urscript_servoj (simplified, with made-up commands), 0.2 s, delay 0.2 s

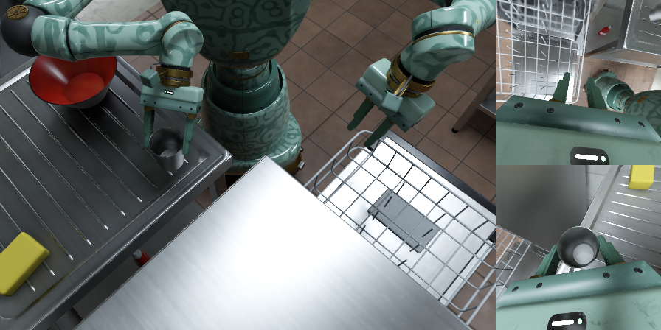R joints 106 33 -91 125 90 -125 142, 540 -132 121, 73 -17 -66, -19 -98 4, 68. L joints 110 47 -73 85 143 -116 32, 569 236 206, 14 -33 -93, -76 -64 11, 31. Torso joints 256. Camera 952 50 833, -45 -2 -89, 0 100 -3
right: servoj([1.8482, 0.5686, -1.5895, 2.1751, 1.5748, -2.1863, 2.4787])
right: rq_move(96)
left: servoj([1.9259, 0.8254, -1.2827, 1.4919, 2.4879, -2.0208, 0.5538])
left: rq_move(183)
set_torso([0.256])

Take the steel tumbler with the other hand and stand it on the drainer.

right: servoj([1.8815, 0.7234, -1.6818, 2.2024, 1.6442, -2.2647, 2.6949])
right: rq_move(119)
